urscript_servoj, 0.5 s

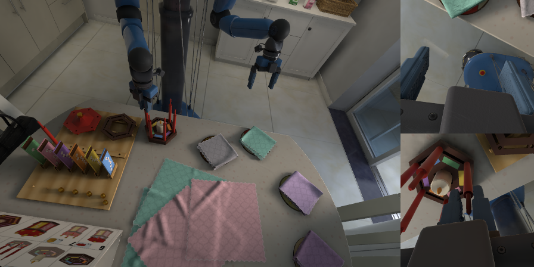R joints -9 -4 103 0 -100 46, 408 -165 159, 0 -1 -100, -60 -80 1, 17. L joints 29 -14 126 7 -100 -27, 364 340 243, 26 0 -97, 0 -100 0, 94. Torso joints 816. Base. Camera 965 -120 768, -55 22 -81, 16 98 15
servoj([-0.1560, -0.0639, 1.8018, -0.0054, -1.7407, 0.7961]) # right
rq_move(209) # right
servoj([0.4997, -0.2360, 2.2076, 0.1250, -1.7373, -0.4681]) # left
rq_move(0) # left
set_torso([0.816])
set_base([0.000, 0.000, 0.0000])

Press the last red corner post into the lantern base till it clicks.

servoj([-0.1127, -0.0488, 1.9260, -0.0046, -1.8779, 0.7524]) # right
rq_move(195) # right
servoj([0.4992, -0.2370, 2.2076, 0.1250, -1.7362, -0.4678]) # left
set_base([0.000, 0.000, -0.0003])
